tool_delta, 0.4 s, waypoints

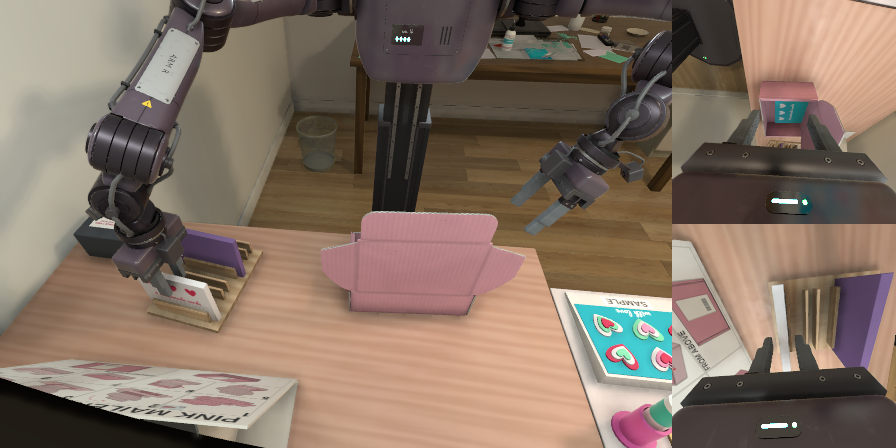R -304 534 394, 0 100 1, 29 0 96, 32. L 334 459 480, -48 88 -4, -6 -7 -100, 70. Base. Camera 1498, -1 71 71, 100 2 0

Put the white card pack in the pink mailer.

R500500499500500500478 L500500500500500500500 B500500500
